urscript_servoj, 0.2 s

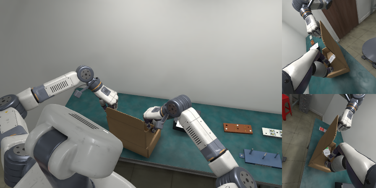R joints 61 22 -59 97 77 -76 -17, 503 32 180, -4 1 -100, 15 99 0, 0, tips 16 39 124, 17 51 125, 6 45 63, -10 42 56, -22 41 51. L joints 63 60 -61 98 107 -73 -51, 506 246 179, -3 -1 -100, -13 99 -1, 0, tips 16 -40 124, 16 -52 125, 6 -45 63, -10 -42 57, -22 -42 51. Torso joints 716. Camera -83 -240 1028, 63 34 -70, 45 -89 -3
servoj([1.0618, 0.3810, -1.0218, 1.6952, 1.3470, -1.3255, -0.2984]) # right
rq_move(255) # right
set_thumb([0.016, 0.039, 0.124]) # right
set_index([0.017, 0.051, 0.125]) # right
set_middle([0.006, 0.045, 0.063]) # right
set_ring([-0.010, 0.042, 0.056]) # right
set_little([-0.022, 0.041, 0.051]) # right
servoj([1.0915, 1.0551, -1.0605, 1.7072, 1.8743, -1.2819, -0.8927]) # left
rq_move(255) # left
set_thumb([0.016, -0.040, 0.124]) # left
set_index([0.016, -0.052, 0.125]) # left
set_middle([0.006, -0.045, 0.063]) # left
set_ring([-0.010, -0.042, 0.057]) # left
set_little([-0.022, -0.042, 0.051]) # left
set_torso([0.716])

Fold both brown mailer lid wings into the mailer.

servoj([1.0793, 0.3494, -1.0298, 1.6460, 1.3927, -1.3418, -0.4392]) # right
set_thumb([0.016, 0.038, 0.124]) # right
set_index([0.017, 0.052, 0.125]) # right
set_middle([0.006, 0.044, 0.064]) # right
set_ring([-0.010, 0.041, 0.056]) # right
set_little([-0.021, 0.040, 0.052]) # right
servoj([1.1025, 1.0128, -1.0584, 1.6845, 1.8796, -1.3392, -1.0010]) # left
set_thumb([0.016, -0.039, 0.124]) # left
set_index([0.016, -0.053, 0.125]) # left
set_ring([-0.010, -0.041, 0.057]) # left
set_little([-0.021, -0.041, 0.051]) # left
